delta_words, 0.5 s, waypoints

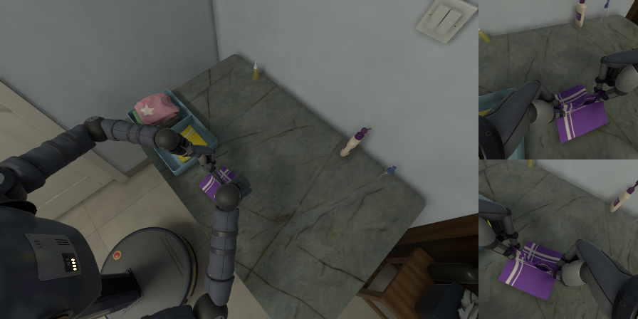R -48 776 261, -36 93 6, 70 23 68, 0, tips 15 39 125, 17 52 126, 6 45 62, -10 43 56, -22 42 51. L -125 776 333, 19 85 -49, -70 -23 -68, 0, tips 15 -41 126, 17 -54 126, 6 -45 63, -10 -43 56, -22 -41 51. Base. Camera 876, -2 90 44, 100 2 0

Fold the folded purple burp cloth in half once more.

R right 17 down 26 away 19 tipnear 7 tipleft 6 open 1t502521492i504481492m500500500r500500500l500500500 L right 17 down 26 away 18 tipnear 6 tipleft 7t502477492i504523491m500500501r500500500l500500500
